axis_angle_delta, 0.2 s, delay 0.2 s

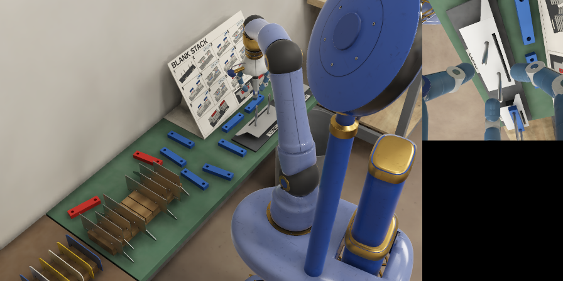R 347 -325 185, -3 -3 -100, 51 -86 1, 43, tips 0 -30 147, 25 15 146, -26 15 146. Base. Camera -226 1026 1379, 34 -63 -70, -88 -47 -1

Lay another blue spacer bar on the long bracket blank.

position: 1.5 8.0 -3.5; rotation: -0.06 -0.06 -1.00 17.8; gripper: 4.3; thumb: 0.0 0.1 0.0; index: 0.0 0.0 0.0; middle: 0.0 0.0 0.0
base: 0.0 0.0 0.0
